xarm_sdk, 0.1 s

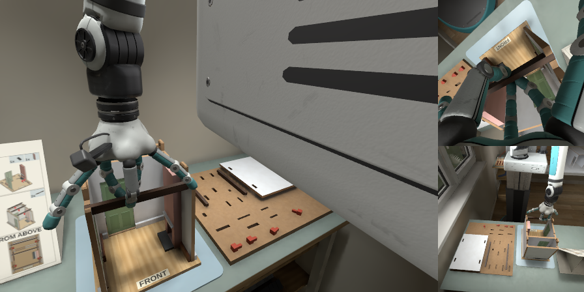R 429 238 227, 0 0 -100, 100 8 0, 13, tips 0 -13 145, 111 -36 130, 8 13 146, -8 13 146, -112 -36 129. Base. Camera 58 258 469, 82 -45 -36, -46 -89 5
arm.set_servo_cartesian([429.5, 237.7, 227.5, -179.8, -0.1, 94.4])
arm.set_gripper_position(70)
arm.move_thumb(0.0, -13.4, 145.2)
arm.move_index(111.0, -36.2, 129.7)
arm.move_middle(8.3, 12.7, 145.6)
arm.move_ring(-8.3, 12.6, 146.0)
arm.move_little(-111.8, -36.2, 129.1)
base.move(0.0, 0.0, 0.0)

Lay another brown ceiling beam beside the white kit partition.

arm.set_servo_cartesian([430.2, 237.0, 240.8, -179.8, -0.1, 94.4])
arm.set_gripper_position(93)
arm.move_thumb(0.0, -16.4, 145.7)
arm.move_index(111.3, -36.2, 129.5)
arm.move_middle(9.8, 14.2, 146.1)
arm.move_ring(-9.8, 15.0, 146.5)
arm.move_little(-111.5, -35.9, 129.4)
